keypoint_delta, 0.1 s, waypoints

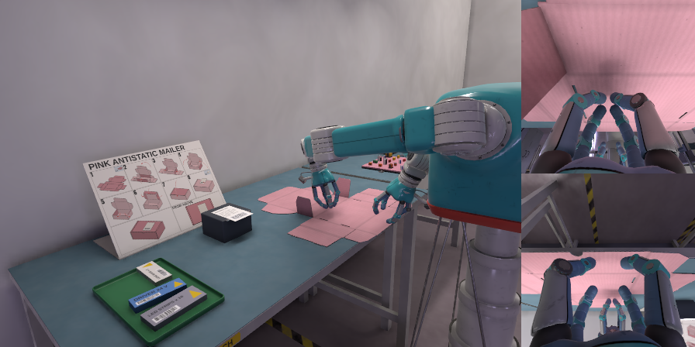R 372 432 1015, -33 89 32, -94 -32 -7, 49, tips 0 -32 123, 31 0 123, 0 31 123, -32 0 123. L 219 444 1146, 24 94 -22, 0 23 97, 13, tips 0 13 123, 13 0 123, 0 -13 123, -13 0 123. Base. Camera 1282, -1 27 96, 100 5 0

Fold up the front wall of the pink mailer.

R500500501496499499505502500t500500500i500500500m500500500r500500500 L500499500500501500499501500t500501499i500500500m500500500r500500500 B500500500
